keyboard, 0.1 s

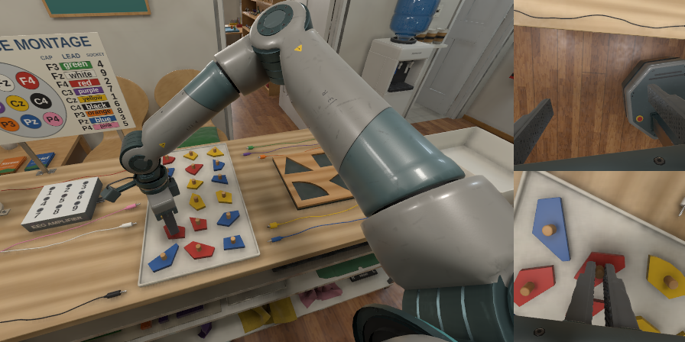R -233 525 363, 0 100 0, -54 0 84, 12. L -520 328 12, 0 100 0, 88 0 48, 128. Base. Head -29 41. Camera 556, 0 66 75, 100 0 0

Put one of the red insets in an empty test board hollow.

R> r4 x5
